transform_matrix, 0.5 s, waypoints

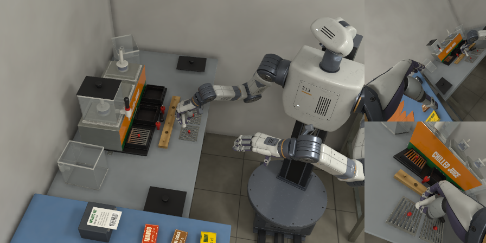R 258 -548 73, 0 0 -100, 37 -93 0, 9, tips 15 34 124, 24 59 126, 6 58 125, -10 41 57, -22 41 51. L 573 -87 458, 0 -36 -93, 0 93 -36, 96, tips 15 12 123, 21 -106 124, 4 -106 125, -13 -107 122, -28 -104 102. Base. Camera 1433 153 1527, -59 -35 -73, -52 85 1
right matrix: 0.929 0.369 0.003 0.258 0.369 -0.929 -0.002 -0.548 0.002 0.003 -1.000 0.073; gripper: 0.009; thumb: 0.015 0.034 0.124; index: 0.024 0.059 0.126; middle: 0.006 0.058 0.125; ring: -0.010 0.041 0.057; little: -0.022 0.041 0.051
left matrix: -1.000 -0.004 0.001 0.573 -0.004 0.933 -0.360 -0.087 0.001 -0.360 -0.933 0.458; gripper: 0.096; thumb: 0.015 0.012 0.123; index: 0.021 -0.106 0.124; middle: 0.004 -0.106 0.125; ring: -0.013 -0.107 0.122; little: -0.028 -0.104 0.102
base: 0.000 0.000 0.000

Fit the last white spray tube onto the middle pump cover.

right matrix: 0.931 0.364 -0.011 0.275 0.364 -0.931 -0.033 -0.638 -0.022 0.026 -0.999 0.148; gripper: 0.000; thumb: 0.016 0.046 0.120; index: 0.022 0.052 0.123; middle: 0.006 0.053 0.123; ring: -0.010 0.043 0.056; little: -0.021 0.042 0.051
left matrix: -1.000 -0.004 0.001 0.573 -0.004 0.933 -0.360 -0.088 0.001 -0.360 -0.933 0.458
